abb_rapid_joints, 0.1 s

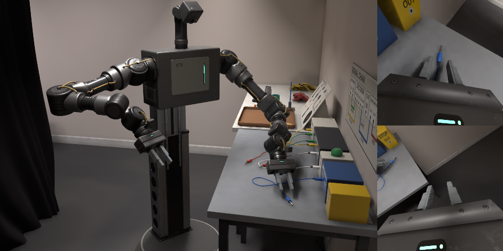R joints 51 76 -61 129 -41 -31 -78, 512 -355 1023, 69 25 -68, 34 -94 1, 34. L joints 44 24 -63 81 -19 -37 -116, 686 100 863, 70 -35 -62, -44 -90 0, 34. Torso joints 806. Base. Camera 1611 -926 1551, -81 50 -30, 53 85 -2
T_ROB_R: MoveAbsJ [50.9,75.8,-61.0,129.2,-41.2,-31.3,-78.2], vmax, fine, tool0;
T_ROB_R: g_MoveTo 34.5;
T_ROB_L: MoveAbsJ [44.4,24.3,-62.9,80.7,-18.9,-36.5,-116.2], vmax, fine, tool0;
T_ROB_L: g_MoveTo 33.6;
Set_torso [806.1];
Set_base [0.0,0.0,0.0];

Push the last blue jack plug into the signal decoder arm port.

T_ROB_R: MoveAbsJ [51.0,75.8,-61.0,129.4,-41.2,-31.4,-78.1], vmax, fine, tool0;
T_ROB_L: MoveAbsJ [45.2,20.8,-64.4,72.6,-16.0,-32.3,-118.7], vmax, fine, tool0;
